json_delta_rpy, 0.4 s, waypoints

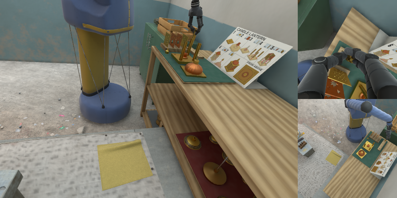R 664 287 966, 29 20 -94, 90 -37 21, 0, tips 0 -11 175, 15 0 173, -15 17 179. Camera 893 -1065 1191, -28 76 -59, 88 45 16

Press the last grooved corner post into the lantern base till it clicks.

{"arm": {"position": {"x": 13.9, "y": -71.0, "z": 30.0}, "rotation": {"roll": -0.4, "pitch": 0.4, "yaw": -0.1}, "thumb": {"thumb_x": 0.0, "thumb_y": 17.7, "thumb_z": -8.9}, "index": {"index_x": 0.0, "index_y": -5.6, "index_z": -2.8}, "middle": {"middle_x": 0.0, "middle_y": -22.0, "middle_z": -9.0}}}
